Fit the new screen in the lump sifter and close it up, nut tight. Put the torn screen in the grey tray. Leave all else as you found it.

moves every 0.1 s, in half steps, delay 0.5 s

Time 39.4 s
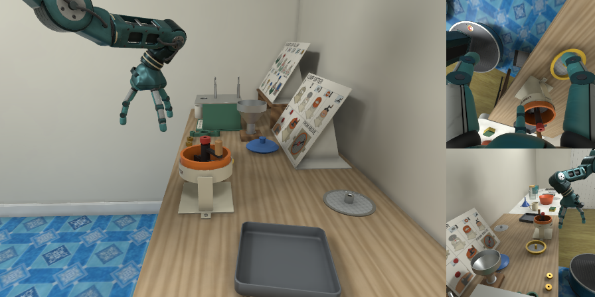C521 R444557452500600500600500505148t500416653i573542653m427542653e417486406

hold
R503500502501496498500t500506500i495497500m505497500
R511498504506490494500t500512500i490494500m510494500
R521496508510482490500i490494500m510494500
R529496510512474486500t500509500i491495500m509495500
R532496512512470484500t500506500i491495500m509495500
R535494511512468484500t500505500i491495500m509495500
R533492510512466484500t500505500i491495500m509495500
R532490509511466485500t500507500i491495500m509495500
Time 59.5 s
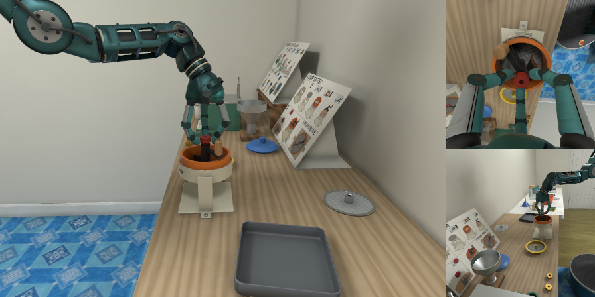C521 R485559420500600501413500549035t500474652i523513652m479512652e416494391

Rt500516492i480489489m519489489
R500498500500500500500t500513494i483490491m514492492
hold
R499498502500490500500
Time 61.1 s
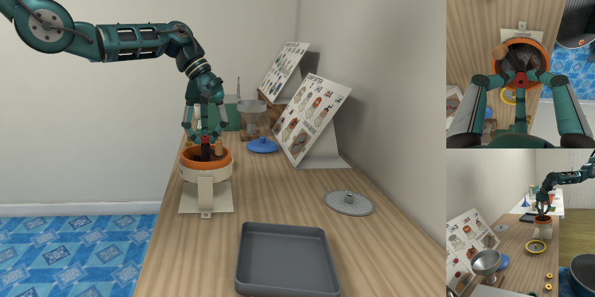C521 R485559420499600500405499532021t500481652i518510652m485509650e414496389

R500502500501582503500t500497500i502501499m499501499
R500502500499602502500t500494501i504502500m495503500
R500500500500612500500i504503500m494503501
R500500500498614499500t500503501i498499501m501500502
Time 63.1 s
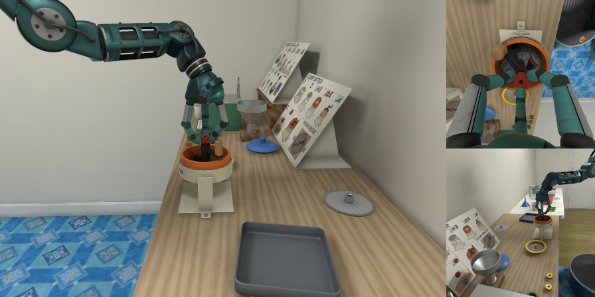C521 R485559420499600500407499536021t500481651i518510651m485508650e415495389

R500500500499576502500t500497500i501501499m499500499
R500502500499600502500t500495500i504502500m496502500
R500502500500610500500t500495500i504503500m494504500
R500500500500614500500t500502501i499499501m499501502
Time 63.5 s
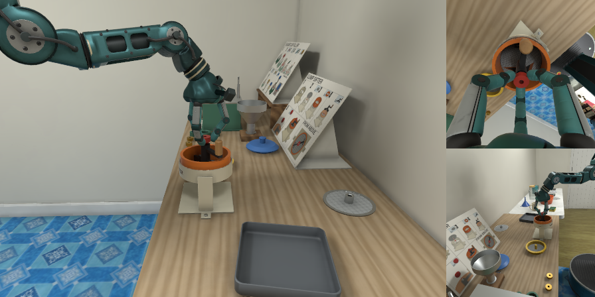C521 R485559420500600500403500475023t500480652i519511652m484509651e410500383

R500500500500616500500t500503501
R500498500497612501500t500504500
R500498500497590501500t500504500i496498500m504498500
R500498500499562502500t500503499i497498499m504498499
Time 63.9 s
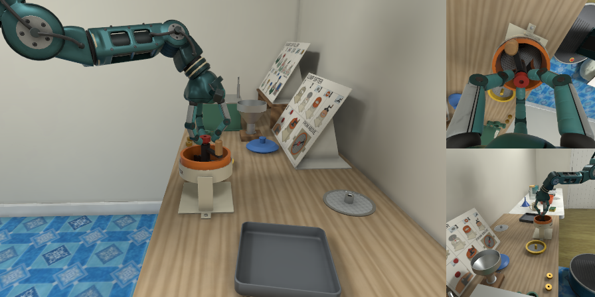C521 R485559420500600500402500522029t500477652i521512652m482511651e413497387

R498500499499512502500t500511496i487493494m513493494
R497500501500464500500t500518491i478487487m521488487
R499500502500424500500t500519490i477487486m520489487
R497498501500400500500t500515492i481489489m515491491
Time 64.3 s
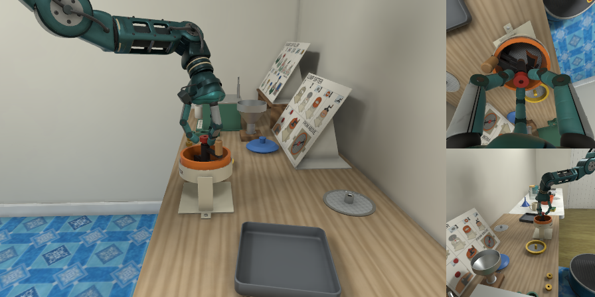C521 R485559420500600501450500587030t500478653i521512653m480512653e424486397

R498498499500388500500t500517492i479488488m517490490
R498498499500384500500t500519491i477486486m519489488
R499498497501384498500t500520490i475486485m520488487
R501498498501388498500t500515493i481489489m516491491
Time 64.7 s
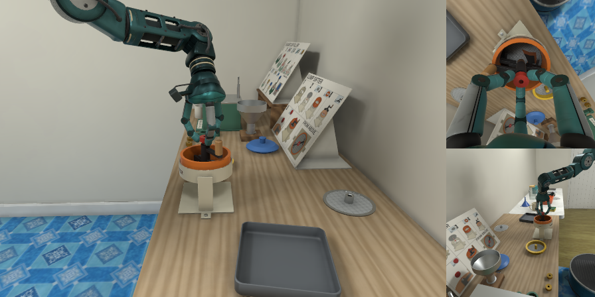C521 R485559420500600500462500593022t500480652i518511652m485508651e426483399

R501498498501408498500t500505498i493496497m505497497
R504498498501438498500t500499500i501500500m499500500
R504498498501486498500t500498500m499501500
R504498498503534499500t500498500i501501500m499501500
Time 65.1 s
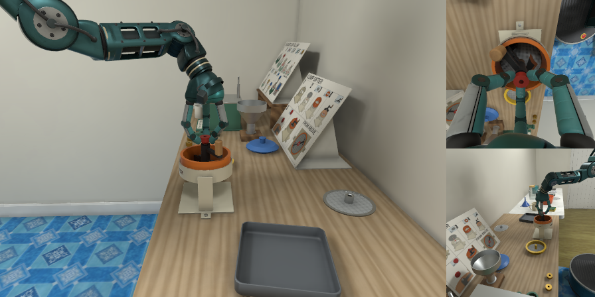C521 R485559420499600500413499550021t500481652i518510652m486508650e415495390

R502500501502574501500t500497500i502501500m499500500
R500500500500600500500t500495500i505503500m496502500
R502500501498612499500t500495500m494504500
R502500501500616500500t500502500i498499500m500500501
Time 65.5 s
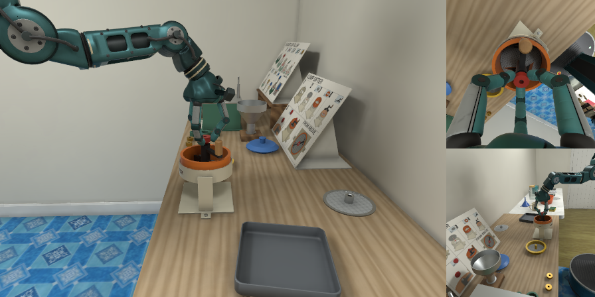C521 R485559420500600499403500476023t500480652i519511652m484509651e411499383

R501498503500616500500
R500498500500610500500i496498500m502499501
R500498500499590502500t500504500i496498500m503498500
R500500500499566502500t500500501i499500500m501499500
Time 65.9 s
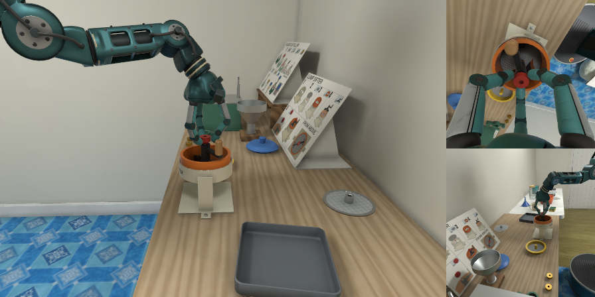C521 R485559420500600500402499521029t500476652i521512652m482511651e413497387

R500498500500536500500t500508497i490494495m511494495
R500498500500512500500t500516493i480489489m520489489
Rt500521489i475485484m524486484
R499498502
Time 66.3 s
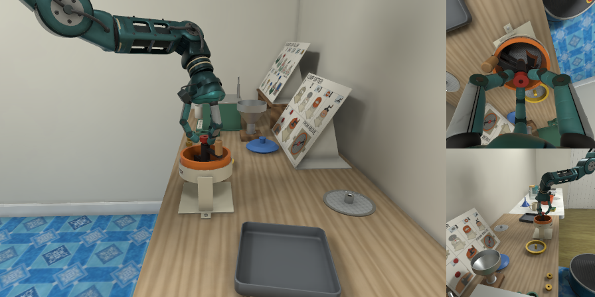C521 R485559420500600501450500587028t500478652i520512652m481511652e423487397

Rt500513493i483490491m515491491
Ri484491491m514492492
R499498502500488500500
R500498500500466500500t500513494
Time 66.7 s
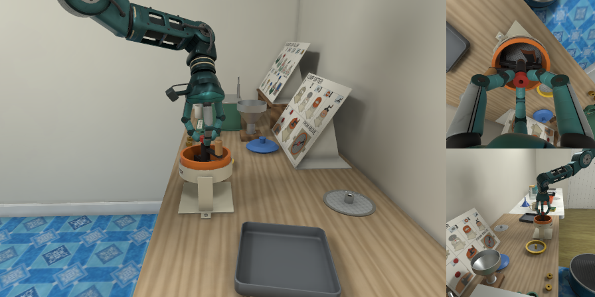C521 R485559419500600500479500598022t500480652i518510651m485509651e430479401

R500498500500436500500
R499498502500408500500
R500498500500392500500
R498498499501386498500t500514493i483489490m515491491
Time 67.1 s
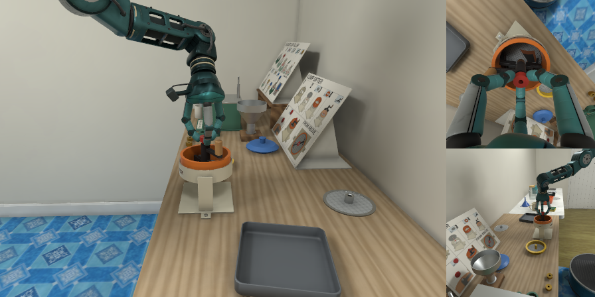C521 R485559420500600500479500598021t500480652i518510651m485508651e430478401

R498498499501386498500t500516492i480488488m518490489
R501498498501386498500t500518491i478486486m520488487
R501498498501398498500t500509496i488493494m511494494
R504498498501422498500t500499500i500500501m500500501
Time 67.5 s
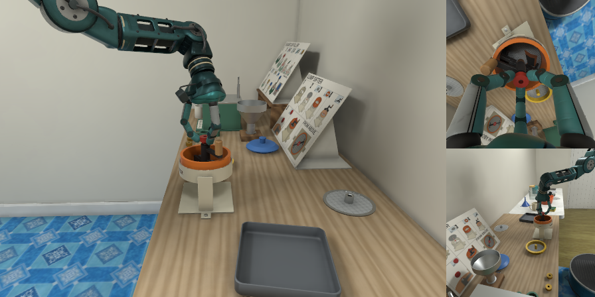C521 R485559420499600500440500580022t500480652i518510651m485508651e422488396

Ri501500500m499500500
R503498499500512500500t500498500i501501500m499501500
R503502499500558500500t500497500i501501499m499500499
R500502500499590502500t500497500i502501499m499501499
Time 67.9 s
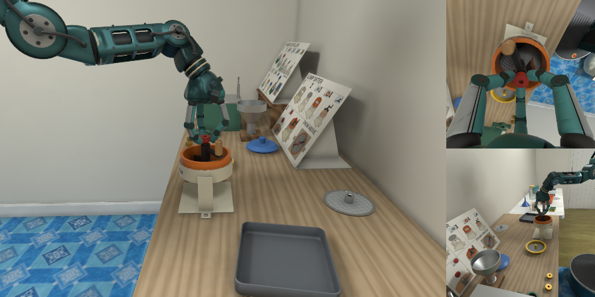C521 R485559420499600500400499509021t500480651i518510651m486508651e412498386

R500502500499608502500t500495501i505503500m494503500
R500500500500614500500t500495501m493504501
R500498500498614499500t500503501i498499501m501499501
R500498500497616501500i497498501m502499501
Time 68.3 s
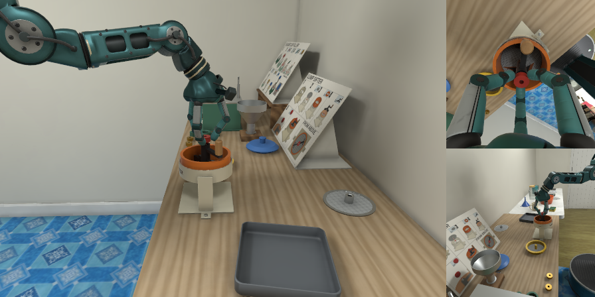C521 R485558420500600500402500480026t500479652i520511652m483510652e410499383

R500498500497602501500
R500500500499580502500t500504500i496498500m504498500
R500500500499538502500t500503499i497498499m503498499
R498498499499488502500t500510496i489494495m511494495
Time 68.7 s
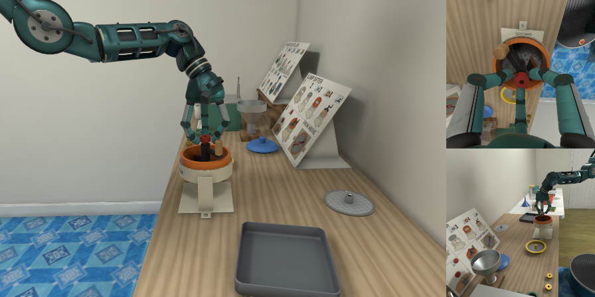C521 R485559420500600501414499550035t500474652i524514652m478512652e416494391

R497498501500442500500t500516492i481489489m518490490
R497498501500410500500t500519490i477487486m520489487
R498498499500392500500t500519490i477486486m519489488
R498498499500384500500t500520489i475486484m520489487
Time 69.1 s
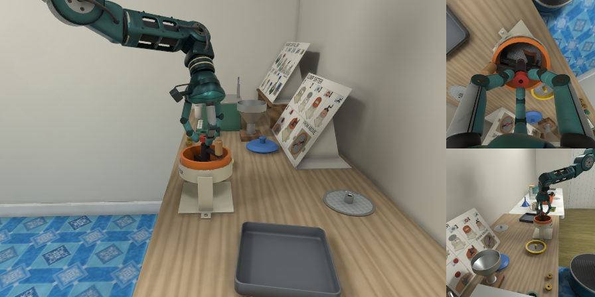C521 R485559420501600500469500595028t500478653i520512653m481511653e428481400

R498498496501384498500
R499498497501384498500
R500496496501398498500t500510496i487492494m510494495
R502496497501420498500t500500501i500500501m501500500
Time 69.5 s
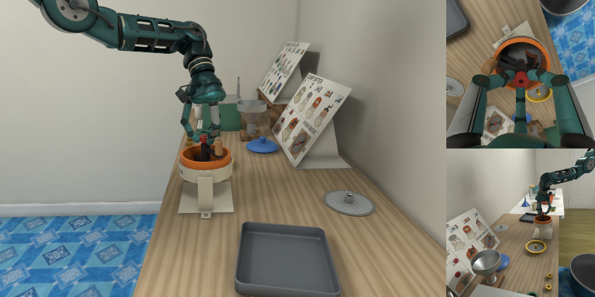C521 R485559420500600500441500581021t500481652i519511652m486508650e422488396

R505496496501460498500t500499500i501500500m499500500
R505498496501510498500t500498500i501501500m499501500
R504500498501558498500t500498499i501501499m499500499
R500500500500590500500t500497500i502501500m500500499
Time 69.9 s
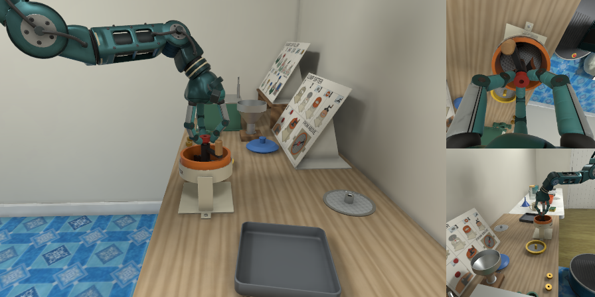C521 R485559420499600500400499509021t500481652i519511652m486508650e412498386

R502500501500608500500t500494500i504502500m495503500
R503498502500614500500m493504500
R502500501500614500500t500504500i496498500m497502501
R502500501500616500500t500504500i496498500m497502501
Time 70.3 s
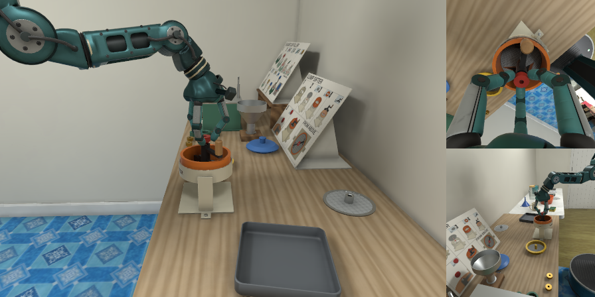C521 R485558420500600500402500480026t500479652i520512652m483510651e410499383

R500498500498602499500t500504500m498501501
R500498500497580501500t500501500m499501501
R500498500499538502500t500505498i493496497m506496498
R500498500500488500500t500512495i484491492m516490493
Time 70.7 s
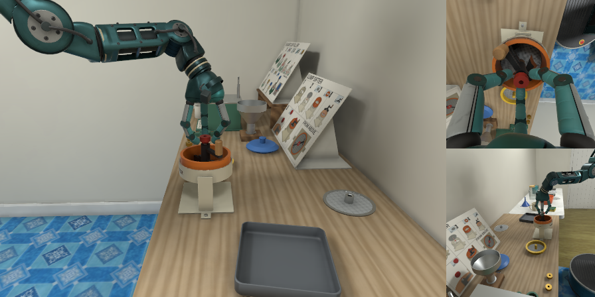C521 R485559420500600500414499551034t500474652i523513652m479512651e416494391

R499500502502442501500t500518492i477487487m523487488
R499498502502408501500t500510496i486492493m510494495
R500498500500392500500t500512495i485491492m508495496
R500498500501386498500t500514493i482490490m511494494
